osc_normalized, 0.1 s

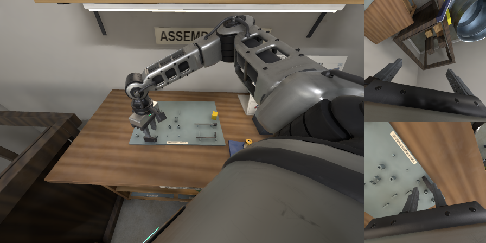R 426 -140 934, -1 0 -100, -46 89 1, 33. L 380 342 1440, 44 16 -88, -19 98 8, 110. Base. Head -39 48. Camera 102 -49 1336, 52 -42 -74, -62 -78 0

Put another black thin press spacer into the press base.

[0.016, 0.026, -0.014, -0.006, 0.006, 0.163, 0.41, 0.000, 0.000, 0.000, 0.000, 0.000, 0.000, -1.00, 0.000, 0.000, 0.000, 0.000, 0.000]
